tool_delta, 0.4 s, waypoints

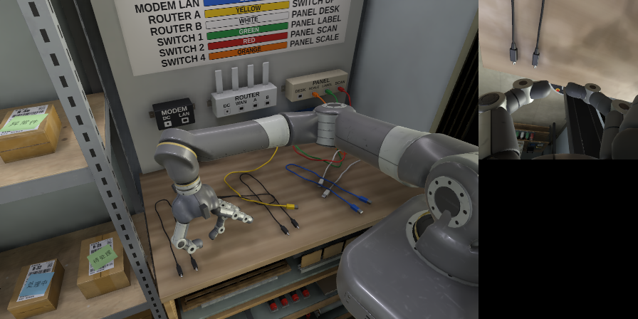R -113 633 502, 13 98 -11, 80 -4 60, 21, tips 0 -23 158, 30 125 157, 0 21 160, -30 125 156. Base. Camera 711, -2 59 81, 100 4 0

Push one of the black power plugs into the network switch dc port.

R495456510504503518499t500499500i500501499m500500500r500499500 B500500500
